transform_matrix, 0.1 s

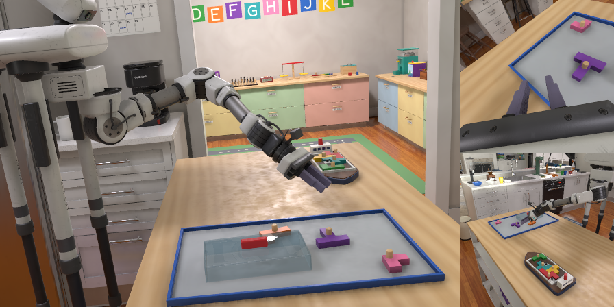R 852 -199 101, 67 -46 -58, -57 -82 -1, 30. Base. Camera 639 -1359 525, -2 97 -26, 100 0 -9
matrix: 0.474 -0.568 0.673 0.852 -0.333 -0.823 -0.460 -0.199 0.815 -0.006 -0.580 0.101; gripper: 0.030
base: 0.000 0.000 0.000

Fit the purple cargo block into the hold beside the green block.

matrix: 0.437 -0.651 0.621 0.839 -0.380 -0.759 -0.528 -0.263 0.815 -0.005 -0.579 0.098
